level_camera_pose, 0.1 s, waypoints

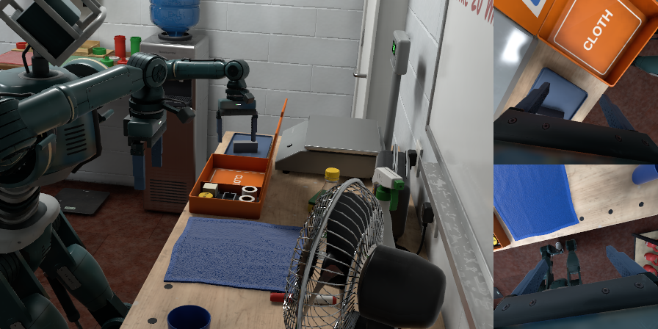R -177 490 1148, 0 100 0, -14 0 -99, 110. L -4 643 1799, 3 99 -16, -98 0 -21, 94. Base. Camera 1612, 2 38 93, 100 -4 0
R456622537500600500486500401110 L499661700503599484402500479094 B500500500

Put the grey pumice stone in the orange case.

L501661706503599484401500484094 B500499500
